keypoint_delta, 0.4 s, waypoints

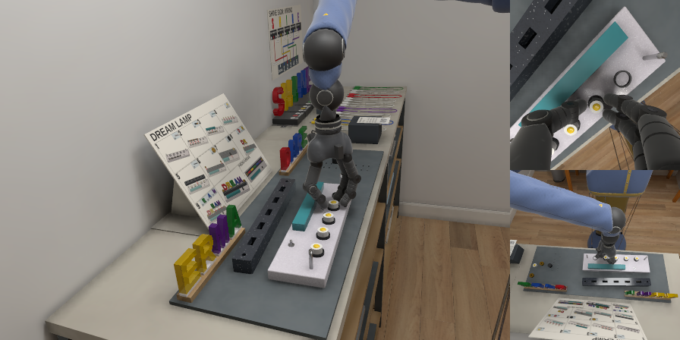R 151 470 890, 3 100 -1, 93 -3 37, 27, tips 0 -25 177, 15 24 178, -15 24 178. Base. Camera 1392, -3 39 92, 100 9 0

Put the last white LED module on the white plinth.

R508443535499500500499500500t500500500i500500500m500500500 B500500500
